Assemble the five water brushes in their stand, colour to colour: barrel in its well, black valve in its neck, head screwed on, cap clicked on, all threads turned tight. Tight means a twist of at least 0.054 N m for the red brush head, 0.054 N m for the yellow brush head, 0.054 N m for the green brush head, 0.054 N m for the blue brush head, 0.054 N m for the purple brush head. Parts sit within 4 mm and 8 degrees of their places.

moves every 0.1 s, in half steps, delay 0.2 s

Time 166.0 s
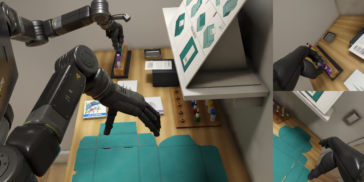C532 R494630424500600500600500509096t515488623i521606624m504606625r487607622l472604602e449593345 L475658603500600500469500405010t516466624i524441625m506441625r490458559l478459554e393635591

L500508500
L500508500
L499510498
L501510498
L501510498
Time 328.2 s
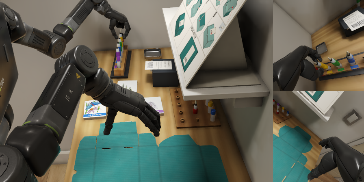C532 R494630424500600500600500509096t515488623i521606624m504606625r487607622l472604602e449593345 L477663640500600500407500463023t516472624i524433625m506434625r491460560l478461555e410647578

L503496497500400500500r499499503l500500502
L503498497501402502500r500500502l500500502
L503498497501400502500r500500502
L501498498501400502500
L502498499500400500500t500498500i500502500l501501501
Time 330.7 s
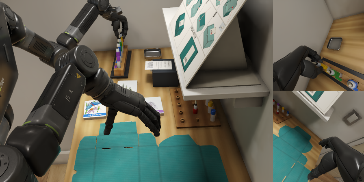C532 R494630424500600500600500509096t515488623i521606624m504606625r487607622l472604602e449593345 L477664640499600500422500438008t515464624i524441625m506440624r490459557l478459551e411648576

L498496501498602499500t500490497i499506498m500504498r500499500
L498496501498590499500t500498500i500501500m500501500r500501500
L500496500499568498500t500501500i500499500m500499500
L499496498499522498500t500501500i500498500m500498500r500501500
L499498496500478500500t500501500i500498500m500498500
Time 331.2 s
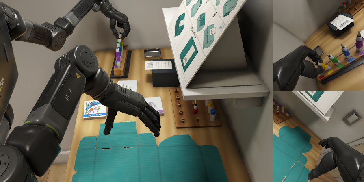C532 R494630425500600500600500509096t515488623i521606624m504606625r487607622l472604602e449593345 L477664640500600500401500514009t515465624i524441625m506440624r490458556l478459551e411635587

L497498497500448500500t500502500i500498500m500497500e484552473
L497498497500432500500t500505500i500495500m500495500r500500502l500501501
L499498498500418500500t500505500r500501504l500501503
L501498498500406500500t500504500r500501507l500501503
L501496498500400500500l501501506e511550451
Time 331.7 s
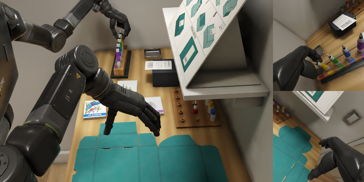C532 R494630424500600500600500509096t515488623i521606624m504606625r487607622l472604602e449593345 L477663640500600500400500496017t515468624i524437625m506436625r490459557l478459551e410639584

L501496498500400500500t500502500
L501498496500398500500r500500502l501501504
L501498498501398502500r500500502l500500502
L501498498501400502500l500500501
L503496497501402502500
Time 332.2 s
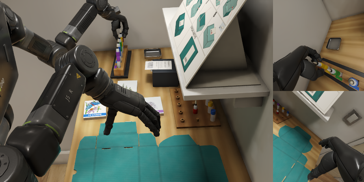C532 R494630424500600500600500509096t515488623i521606624m504606625r487607622l472604602e449593345 L477664640501600500439500421024t515473624i524434625m506434625r490460564l479461558e413651572

L503498497501400502500
L501496498501402502500t500496500i500504500m501503500
L502496499501414502500i500505500
L501496498500434500500t500496500m500504500
L499498498500464500500t500496500i499505500m500504500
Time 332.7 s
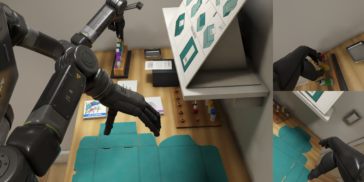C532 R494631424500600500600500509096t515488623i521606624m504606625r487607622l472604602e449593345 L477664640500600500524500403023t515473624i524434625m506434625r490460565l479461559e430646566

L498498499t500496500m500504500
Lt500496500i500503500m500504500
L498496499500500500500t500496499i500502499m500501500
Lt501489496i499505498m500504498r500499498l500500498
L498498499500520500500t501482493i498508496m499507496r500500497
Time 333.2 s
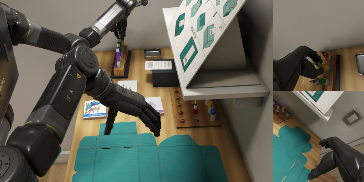C532 R494631424500600500600500509096t515488623i521606624m504606625r487607622l472604602e449593345 L478664640500600500552500415012t515467625i524441626m506440625r490460565l479461559e437640566

L498498499500550500500i498508497l501500497
L498498499500578500500i499509497m499508496r500500497
L496498499500596500500m500508497r500500497l501499498
L496498499500604500500l500500498
L496496499500606500500t500485495r500500497l500500498
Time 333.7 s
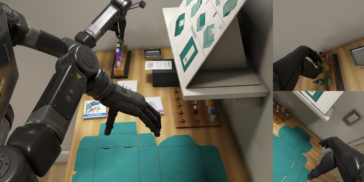C532 R494631424500600500600500509096t515488623i521606624m504606625r487607622l472604602e449593345 L478664640500600500524500403008t516464623i523441625m505440624r491460562l479461556e430646565

L498496501499606498500
L498498501499606498500r500499497l500499498
L498498501499606498500
L498498501500608500500
L498498501499606498500r499499499l500499498
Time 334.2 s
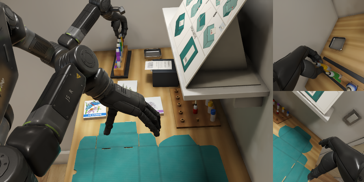C532 R494630424500600500600500509096t515488623i521606624m504606625r487607622l472604602e449593345 L477664640499600500436500424007t516464623i524443625m506441624r491460558l479460553e414651572

L498496501498604499500t500486495i498507498m500507497l500499499
L499496498498596499500t500494498i499503499m500503499
L499496498499584498500t500501500i500500499m500499500r501501501l500501501
L498496499499544498500i500499500l500501501
L498496499500498500500t500501500i500498500m500498500
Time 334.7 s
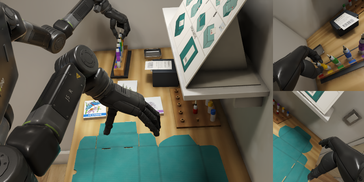C532 R494630425500600500600500509096t515488623i521606624m504606625r487607622l472604602e449593345 L477664640500600500401500514009t516465624i524442625m506440625r490459557l478459552e412633587

L497498497500460500500t500501500i500498500m500498500
L497498497500440500500t500504500i500497500m500496500
L499498498500424500500t499506500i500494500m500494500r499501502l501501503e483560461
L501498498500410500500m500496500r499499505l501501504
L501498496500402500500i499496500r499499505l500501503
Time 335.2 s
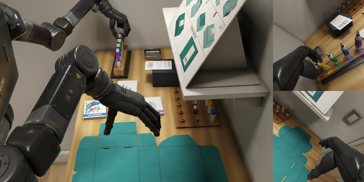C532 R494631424500600500600500509096t515488623i521606624m504606625r487607622l472604602e449593345 L477664640500600500400500502014t516468624i525439625m506437625r491460558l478460552e409638585

L501496496500400500500r500500503
L501496498500398500500r500500502l500500502e533530455
L501498498500398500500t500501501r500500502
L501498498500402500500m501500501r500500502
L503498497501402502500r500500502l500500502
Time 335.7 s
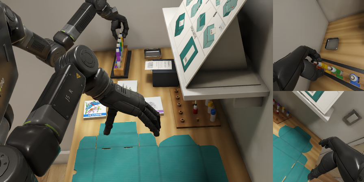C532 R494630424500600500600500509096t515488623i521606624m504606625r487607622l472604602e449593345 L477664640500600500433500426024t515472624i524433625m506433625r490460563l478461556e411650574

L503496497501400502500
L502498499501400502500t500498500m500502500r500500501
L502498499500408500500t500494500i500505501m500506500
L501496498500420500500i500509501
L499496498501448502500t500494500i500505500m500506500
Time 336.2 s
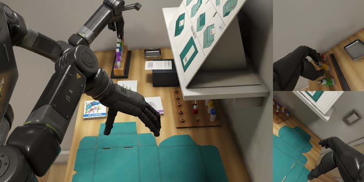C532 R494631424500600500600500509096t515488623i521606624m504606625r487607622l472604602e449593345 L477664640501600500516500401025t515473625i524433625m507433626r490460566l478461559e427648567

L498496499501476502500t500498499i500502499m500502499
Lt500492497i499504498m499505498r500500499
Lt501485495i499508498m499507497r500500497l501500497
Lt502481493i499510497m499509496
L499498498t502482494r500500497
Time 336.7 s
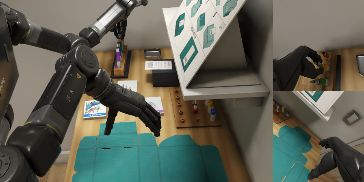C532 R494631424500600500600500509096t515488623i521606624m504606625r487607622l472604602e449593345 L477664640500600501553501415010t515466624i523440625m506440625r490460565l478461559e436640566

Lr500500497l501499498
Lm500508497l501499498
Lr500500497l500500498
L498498499500514500500t501485495m500507497r500500497l500500498
L498498499498542501500
